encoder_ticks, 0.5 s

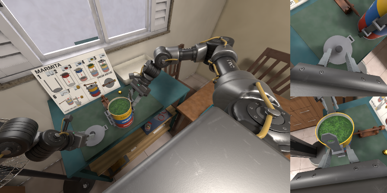R joints 86 55 -97 113 -46 19 -123, 467 -193 138, -4 68 -73, 100 7 1, 45. L joints 66 29 -78 126 -78 -37 -53, 452 82 73, 33 -37 -87, -74 -67 0, 45. Torso joints 769. Base. Camera 114 -44 621, 53 -37 -76, -57 -82 0
3021,2676,947,3330,1525,2263,648,45,2800,2381,1166,3484,1157,1628,1449,45,769,0,0,2048

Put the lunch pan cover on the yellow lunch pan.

3067,2706,961,3339,1490,2308,660,45,2808,2375,1114,3444,1229,1613,1402,45,769,0,0,2048
